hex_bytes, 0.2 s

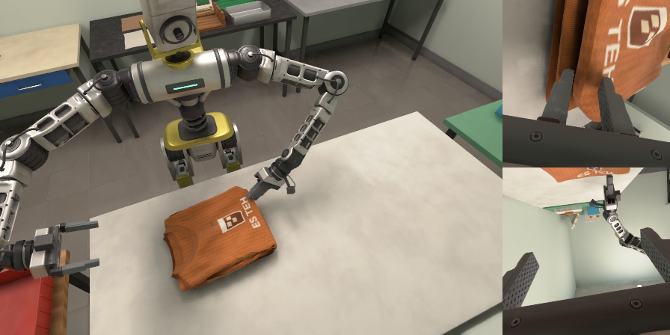R -433 638 282, 87 35 35, -41 10 91, 110. L -28 844 548, -68 67 -31, -61 -74 -28, 28. Base. Camera 912, -3 78 63, 100 4 0

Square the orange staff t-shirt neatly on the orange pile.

800800800800800800000805806766800800800BF1800800800
